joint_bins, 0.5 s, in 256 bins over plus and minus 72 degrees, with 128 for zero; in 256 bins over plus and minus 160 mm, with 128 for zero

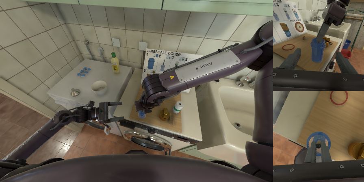R joints 114 20 -117 126 -61 -12 -2, 400 -35 125, 33 9 -94, 26 -97 0, 10. L joints -17 54 -8 119 -42 30 -150, 375 95 133, 21 -97 -14, -98 -22 0, 85. Torso joints 765. Base. Camera 130 3 620, 63 1 -78, 1 -100 0

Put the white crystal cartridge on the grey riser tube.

128 128 128 128 128 128 128 50 128 128 128 128 128 128 128 197 128 128 128 128
